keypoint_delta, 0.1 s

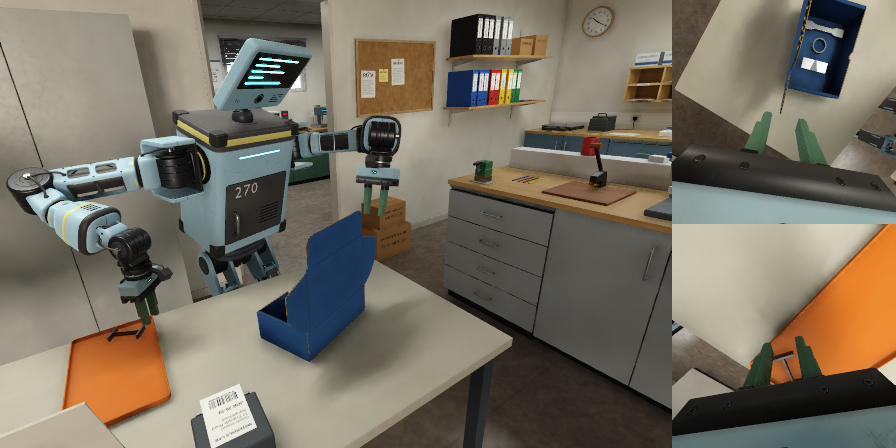R -524 533 790, 0 100 0, -3 0 -100, 32. L 91 315 931, -13 97 -20, -81 1 58, 35. Base. Camera 607, -2 35 94, 100 5 0

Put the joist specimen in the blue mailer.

R440502510493500500502500500 L500500500 B500500500
